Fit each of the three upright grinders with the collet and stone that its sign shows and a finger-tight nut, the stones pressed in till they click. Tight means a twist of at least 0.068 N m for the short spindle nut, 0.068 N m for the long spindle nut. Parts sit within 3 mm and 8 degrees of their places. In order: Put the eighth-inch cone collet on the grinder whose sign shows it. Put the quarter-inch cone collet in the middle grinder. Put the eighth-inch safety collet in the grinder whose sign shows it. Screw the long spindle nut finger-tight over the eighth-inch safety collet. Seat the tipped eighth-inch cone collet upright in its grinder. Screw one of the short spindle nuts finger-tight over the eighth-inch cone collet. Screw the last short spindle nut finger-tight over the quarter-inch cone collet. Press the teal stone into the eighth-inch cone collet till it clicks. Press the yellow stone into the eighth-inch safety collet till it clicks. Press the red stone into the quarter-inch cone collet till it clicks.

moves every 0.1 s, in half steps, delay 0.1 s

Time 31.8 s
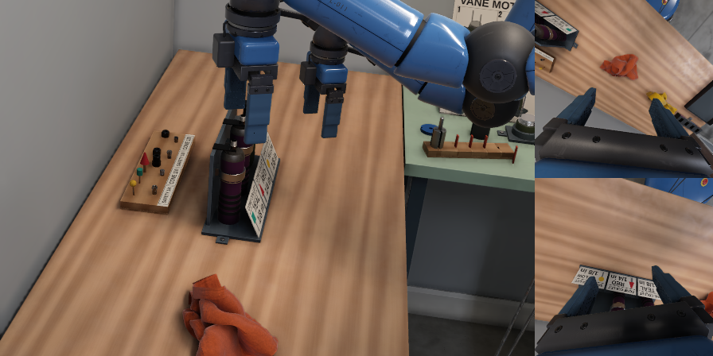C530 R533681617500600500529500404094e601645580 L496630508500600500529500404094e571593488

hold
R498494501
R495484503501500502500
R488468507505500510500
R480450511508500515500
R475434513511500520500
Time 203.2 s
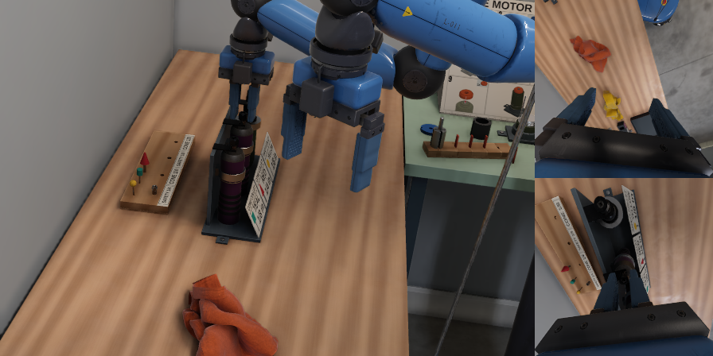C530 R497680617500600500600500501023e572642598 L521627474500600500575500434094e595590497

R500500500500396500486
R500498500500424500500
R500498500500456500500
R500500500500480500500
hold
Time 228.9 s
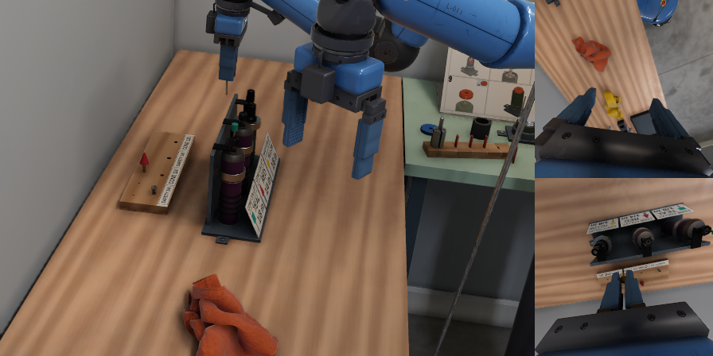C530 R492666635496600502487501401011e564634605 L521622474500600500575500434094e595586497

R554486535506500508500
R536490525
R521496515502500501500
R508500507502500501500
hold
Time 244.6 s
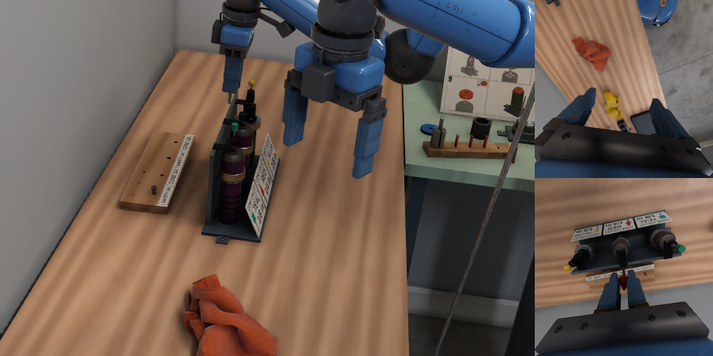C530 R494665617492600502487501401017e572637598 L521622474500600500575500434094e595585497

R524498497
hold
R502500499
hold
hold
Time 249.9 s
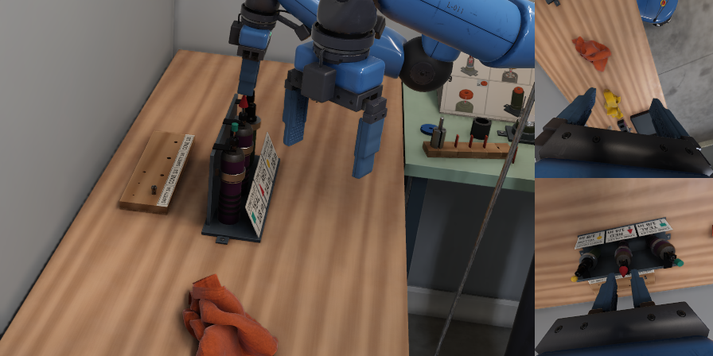C530 R497665616490600502487501401027e574638597 L521622474500600500575500434094e595585497

hold
hold
R502500501500500500473
hold
hold
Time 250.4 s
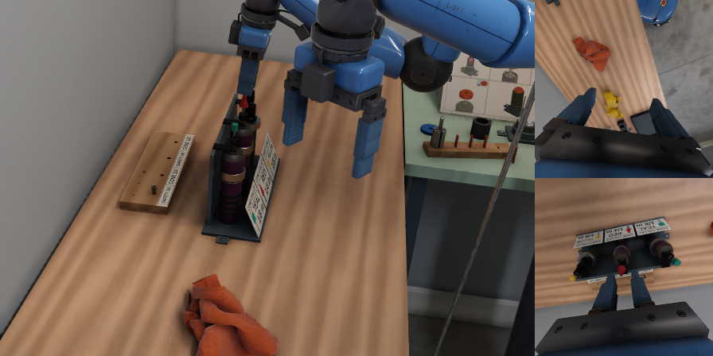C530 R497665616490600502487501401027e574638597 L521622474500600500575500434094e595585497

hold
hold
hold
hold
hold
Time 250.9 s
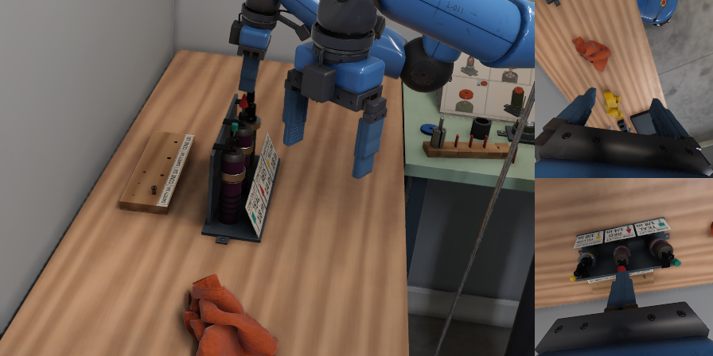C530 R497665616490600502487501401000e574638597 L521622474500600500575500434094e595585497

R500504500501500498500
R500512500499500496500
R500518500498500493500
R499522502497500491500
R499522502497500491500
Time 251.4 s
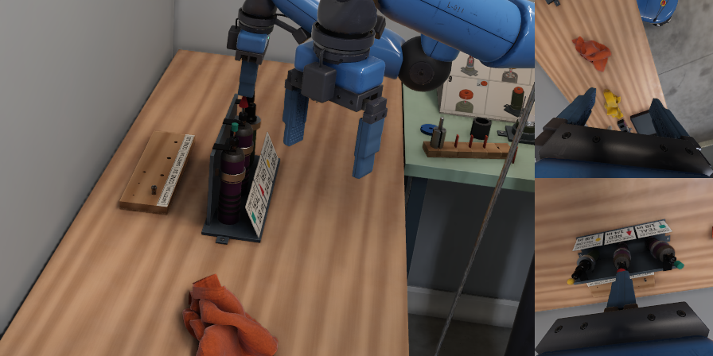C530 R497668616495600501487500401000e572638598 L521622474500600500575500434094e595585497

R500526500498500491500
R500530500498500493500
hold
hold
R498530501499500496500
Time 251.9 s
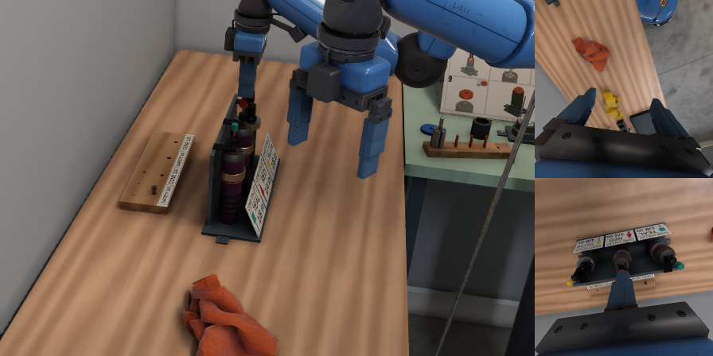C530 R497668616498600501487500401000e570637598 L522622474500600500575500434094e595586497

hold
hold
R502518501498500499500
R500506500500500506500
R497490497501500511500
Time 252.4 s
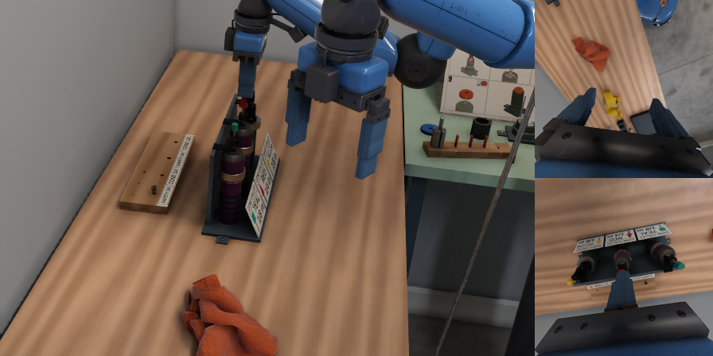C530 R497668616496600501487501401000e572638598 L522622474500600500575500434094e595586497

R498476487503500511500
R497478461502500509500
R496490438499500504500
R492496422498500501500
R488500415
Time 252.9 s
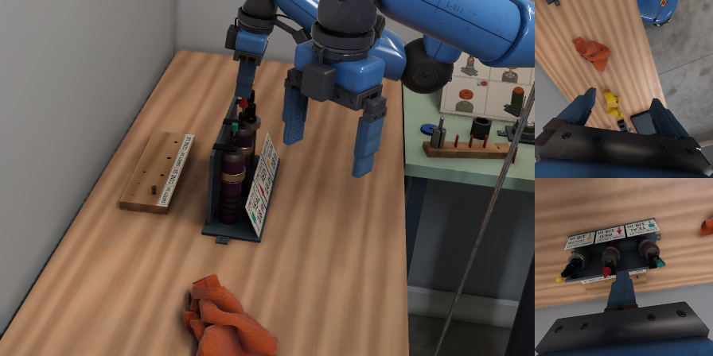C530 R495664603490599502487500401000e574638595 L522622474500600500575500434094e595585497

R486506427497500497500
R489514447495500494500
R494524471497500491500
R499530489500500487500
R502528499499500489500
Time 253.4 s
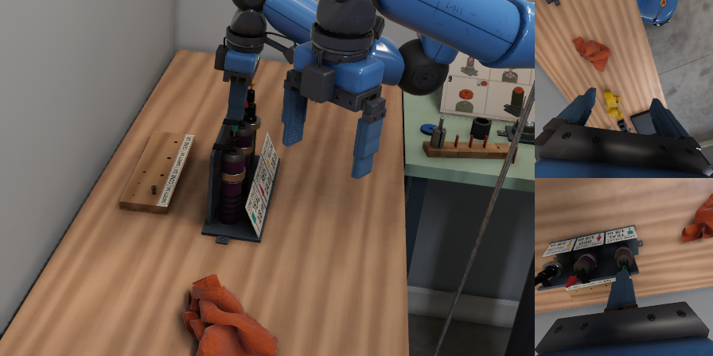C530 R493669591497600500487500401000e570637592 L521622474500600500575500434094e595585497

R504524501500500494500
R504522501
R504528501
R501530502
hold
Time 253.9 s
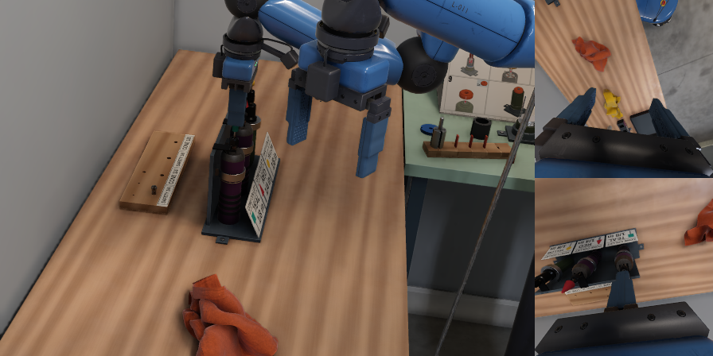C530 R494671591498600500487500401000e570637592 L522622474500600500575500434094e595585497

hold
R501520502499500496540
R502508501499500498540
R502484501500500506540
R504460501499500516540
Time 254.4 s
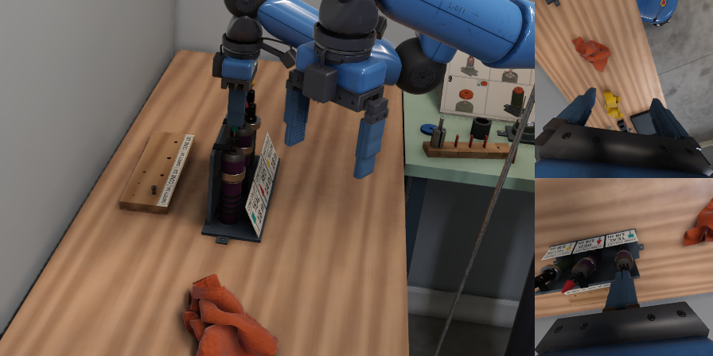C530 R493670591497600500487500401016e571638592 L521622474500600500575500434094e595586497

R508450500501500519534
R517458499502500515500
R533474495498500512500
R543486494500500508500
R550494494501500504500
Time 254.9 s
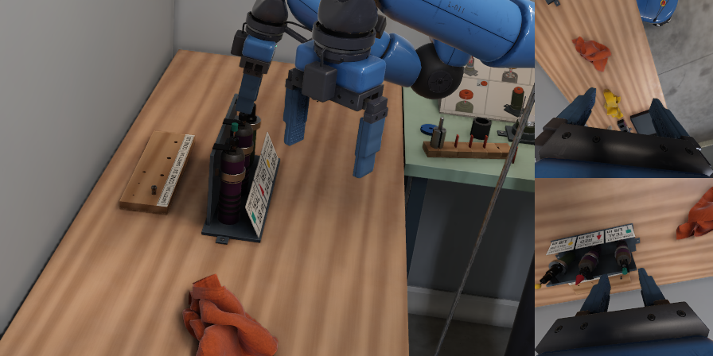C530 R500660590483599500487498401050e581639592 L522622474500600500575500434094e595585497

R548498493499498502500
R537500494
R522500496499500502500
R511500499
hold
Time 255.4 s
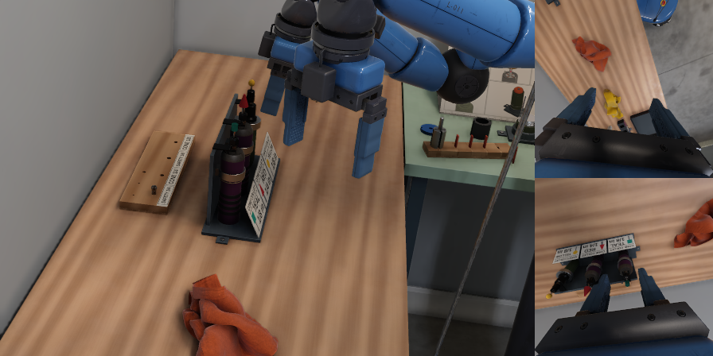C530 R508660589481598499487497401050e590640592 L521622474500600500575500434094e595585497

hold
hold
hold
hold
hold
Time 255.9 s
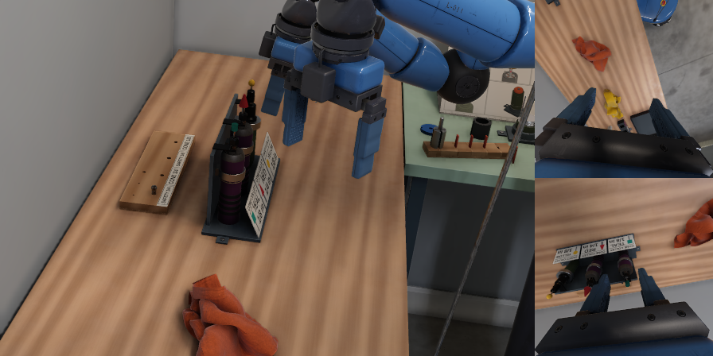C530 R508660589482598499487497401050e590640592 L521622474500600500575500434094e595585497

hold
hold
hold
hold
hold
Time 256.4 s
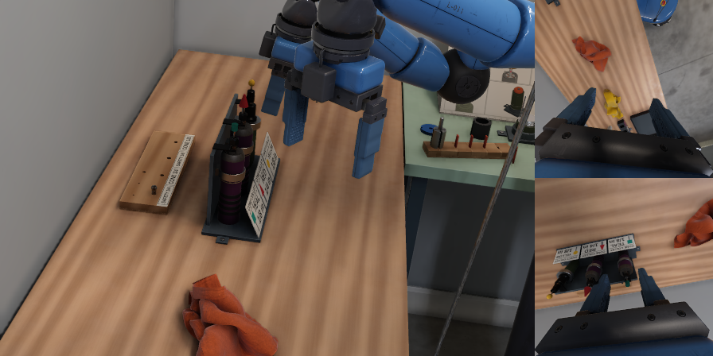C530 R508660589482598499487497401050e590640592 L521622474500600500575500434094e595585497

done
